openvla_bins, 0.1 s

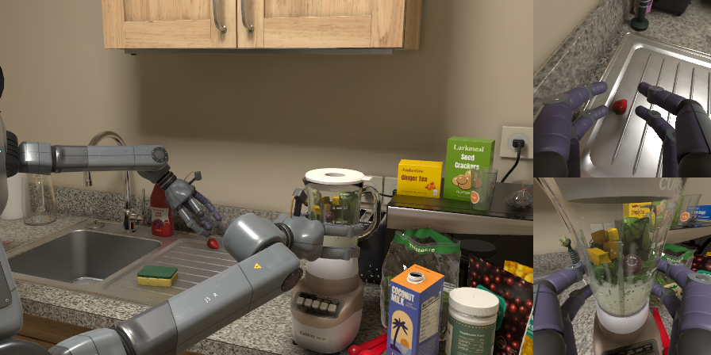R 135 118 1118, 61 3 79, 78 14 -61, 99, tips 22 -60 176, 22 58 176, -22 55 176, -22 -56 176. L -174 148 1669, 68 71 15, -2 22 -97, 47, tips 22 33 176, 22 -33 175, -22 -33 175, -22 33 176. Camera 594, 0 -97 -22

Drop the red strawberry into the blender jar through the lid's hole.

128 128 128 128 128 128 142 128 128 128 128 128 128 128 128 128 128 128 128 131 134 130 128 128 128 74 128 127 128 128 128 128 128 128 128 128 128 128
